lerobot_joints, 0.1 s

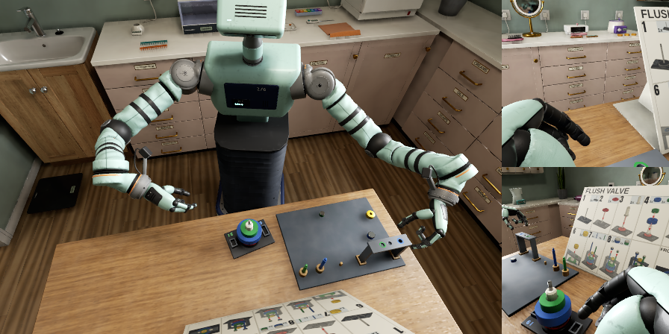R joints 65 56 -25 88 137 -86 39, 558 -140 168, -45 59 -67, 80 61 0, 18, tips 12 18 104, 13 60 105, 5 37 63. L joints 41 52 24 81 101 -97 55, 610 437 137, 19 -68 -71, -96 -27 0, 31, tips 13 -10 104, 13 -69 105, 5 -37 63. Torso joints 149. Base. Camera 939 42 772, -64 -3 -77, -6 100 1
{"right_j1.pos": 64.7, "right_j2.pos": 56.2, "right_j3.pos": -25.2, "right_j4.pos": 88.1, "right_j5.pos": 136.6, "right_j6.pos": -85.6, "right_j7.pos": 39.1, "right_grip.pos": 22, "right_thumb_x.pos": 12.5, "right_thumb_y.pos": 18.1, "right_thumb_z.pos": 104.0, "right_index_x.pos": 13.0, "right_index_y.pos": 60.1, "right_index_z.pos": 105.0, "right_middle_x.pos": 5.1, "right_middle_y.pos": 36.6, "right_middle_z.pos": 62.6, "left_j1.pos": 40.9, "left_j2.pos": 51.5, "left_j3.pos": 24.5, "left_j4.pos": 81.4, "left_j5.pos": 100.5, "left_j6.pos": -96.7, "left_j7.pos": 54.8, "left_grip.pos": 38, "left_thumb_x.pos": 12.6, "left_thumb_y.pos": -9.5, "left_thumb_z.pos": 104.5, "left_index_x.pos": 13.0, "left_index_y.pos": -68.7, "left_index_z.pos": 105.5, "left_middle_x.pos": 5.1, "left_middle_y.pos": -36.6, "left_middle_z.pos": 62.8, "t1.pos": 149.1, "forward.pos": 0.0, "left.pos": 0.0, "turn_left.pos": 0.0}

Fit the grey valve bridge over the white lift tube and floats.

{"right_j1.pos": 64.7, "right_j2.pos": 56.2, "right_j3.pos": -25.2, "right_j4.pos": 88.1, "right_j5.pos": 136.7, "right_j6.pos": -85.6, "right_j7.pos": 39.1, "right_grip.pos": 22, "right_thumb_x.pos": 12.2, "right_thumb_y.pos": 17.8, "right_thumb_z.pos": 104.0, "right_index_x.pos": 12.5, "right_index_y.pos": 60.5, "right_index_z.pos": 104.9, "right_middle_x.pos": 5.1, "right_middle_y.pos": 37.0, "right_middle_z.pos": 61.7, "left_j1.pos": 39.2, "left_j2.pos": 48.9, "left_j3.pos": 24.1, "left_j4.pos": 83.9, "left_j5.pos": 97.5, "left_j6.pos": -94.0, "left_j7.pos": 54.4, "left_grip.pos": 38, "left_thumb_x.pos": 12.7, "left_thumb_y.pos": -8.8, "left_thumb_z.pos": 104.5, "left_index_x.pos": 13.0, "left_index_y.pos": -69.5, "left_index_z.pos": 105.5, "left_middle_x.pos": 5.1, "left_middle_y.pos": -37.3, "left_middle_z.pos": 62.3, "t1.pos": 149.0, "forward.pos": 0.0, "left.pos": -0.1, "turn_left.pos": 0.0}
